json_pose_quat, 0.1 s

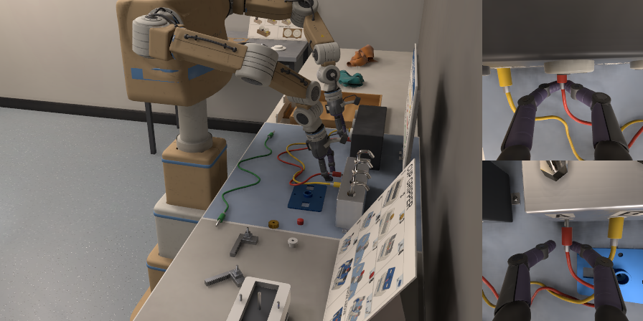R 493 -73 897, 30 22 -93, -3 -97 -24, 21, tips 0 -19 146, 0 18 147. L 501 186 903, 31 -11 -94, 1 -99 12, 1, tips 0 9 144, 0 -9 145. Base. Camera 648 -1442 1647, -28 84 -46, 95 30 -2
{"right": {"position": [0.493, -0.073, 0.897], "rotation": [0.116, -0.981, 0.033, -0.149], "gripper": 0.021, "thumb": [0.000, -0.019, 0.146], "index": [0.000, 0.018, 0.147]}, "left": {"position": [0.501, 0.186, 0.903], "rotation": [0.059, 0.986, 0.012, 0.157], "gripper": 0.001, "thumb": [0.000, 0.009, 0.144], "index": [0.000, -0.009, 0.145]}, "base": [0.000, 0.000, 0.000]}

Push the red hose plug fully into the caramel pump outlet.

{"right": {"position": [0.492, -0.073, 0.897], "rotation": [0.115, -0.982, 0.032, -0.149], "gripper": 0.025, "thumb": [0.000, -0.020, 0.146], "index": [0.000, 0.020, 0.147]}, "left": {"position": [0.500, 0.186, 0.904], "rotation": [0.060, 0.986, 0.012, 0.156], "gripper": 0.000, "thumb": [0.000, -0.023, 0.123], "index": [0.000, 0.036, 0.108]}}
